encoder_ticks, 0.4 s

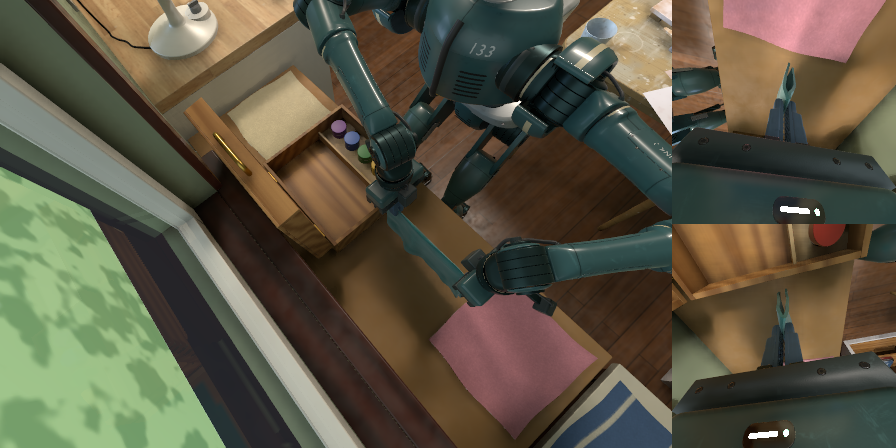R joints 119 -9 -110 77 -54 68 -15, 405 145 149, 0 14 -99, -100 -1 0, 5. L joints 123 73 -114 107 -72 91 -58, 407 353 150, -1 -14 -99, 100 -1 0, 5. Torso joints 262. Base. Camera 635 324 829, -14 -33 -93, -77 63 -10
3399,1950,801,2923,1439,2825,1874,5,3446,2884,750,3260,1224,3082,1383,5,262,0,0,2048

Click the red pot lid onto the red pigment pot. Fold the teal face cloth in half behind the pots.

3449,1951,833,2879,1484,2894,1849,4,3488,2858,795,3219,1266,3163,1387,4,262,0,0,2048
